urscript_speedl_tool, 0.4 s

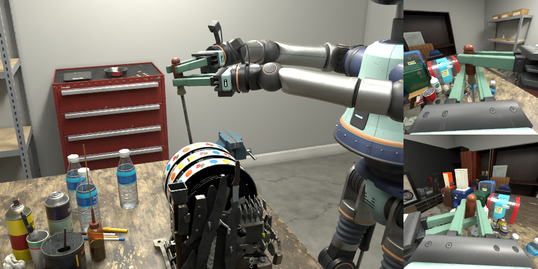R -69 209 1014, -69 5 -72, -71 12 69, 22. L -60 239 1016, -95 8 29, 29 -2 96, 22. Camera 1540, -1 35 94, 100 2 0

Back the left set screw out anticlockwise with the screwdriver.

speedl(in_tool([-0.008, -0.001, 0.001, 0.07, 0.00, 0.00]), a=5) # right
rq_move(255) # right
speedl(in_tool([0.001, 0.005, 0.003, -0.09, -0.01, 0.00]), a=5) # left
rq_move(140) # left
